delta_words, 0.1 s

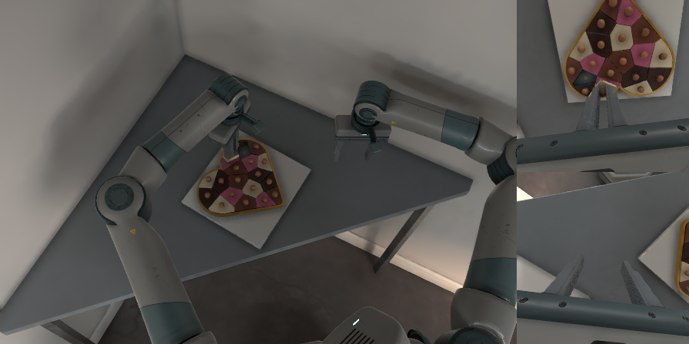R 275 1277 680, 0 100 0, -100 0 0, 74. L -43 1294 705, 0 100 -1, -46 -1 -89, 13. Base. Camera 1374, 2 90 44, 100 -2 0

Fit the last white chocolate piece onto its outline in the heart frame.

R right 0 L right 31 down 5 away 23 cw 2 close 3 B500500500
